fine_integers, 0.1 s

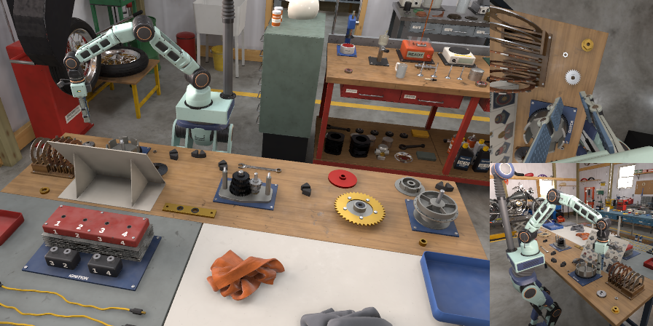R 288 -498 184, -1 1 -100, -90 -44 0, 41. Base. Camera 1823 525 1111, -81 -12 -58, -17 99 3
28763,-49794,18386,-26639,16613,163,4139,0,0,0

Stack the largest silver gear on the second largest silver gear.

28760,-49741,18411,-26645,16616,155,4139,-37,-1630,0
